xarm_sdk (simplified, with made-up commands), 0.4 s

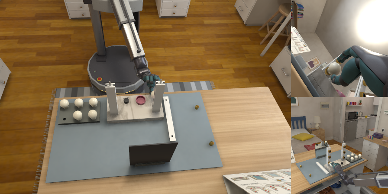R 782 267 92, 100 -1 -4, 5 33 94, 50, tips 15 15 122, 24 80 123, 7 80 123, -9 32 78, -18 33 70. Base. Camera 1414 148 973, -56 6 -83, 4 100 5
arm.set_servo_cartesian([782.1, 266.9, 92.5, 92.7, 19.6, 90.2])
arm.set_gripper_position(461)
arm.move_thumb(14.7, 14.7, 122.2)
arm.move_index(23.6, 80.2, 123.1)
arm.move_middle(6.9, 80.2, 122.9)
arm.move_ring(-9.1, 31.7, 78.3)
arm.move_little(-18.5, 32.6, 70.0)
base.move(0.0, 0.0, 0.0)

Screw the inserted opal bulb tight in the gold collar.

arm.set_servo_cartesian([787.4, 267.3, 89.8, 86.5, 67.9, 86.1])
arm.set_gripper_position(465)
arm.move_thumb(14.8, 14.9, 122.2)
arm.move_index(23.6, 80.4, 123.1)
arm.move_ring(-9.2, 31.7, 78.0)
arm.move_little(-18.2, 32.7, 70.5)
base.move(0.0, -0.1, 0.0)
